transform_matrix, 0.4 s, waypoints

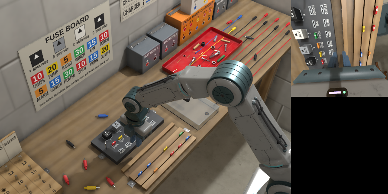R 584 34 67, 1 0 -100, -99 14 -1, 18. Base. Camera 124 705 1150, 37 -59 -72, -84 -54 1
matrix: -0.144 -0.989 0.008 0.584 -0.990 0.144 0.000 0.034 -0.001 -0.008 -1.000 0.067; gripper: 0.018
base: 0.000 0.000 0.000

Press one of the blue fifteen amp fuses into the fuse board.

matrix: -0.142 -0.990 0.011 0.520 -0.990 0.142 0.004 0.105 -0.005 -0.011 -1.000 0.062
base: 0.001 0.000 0.000
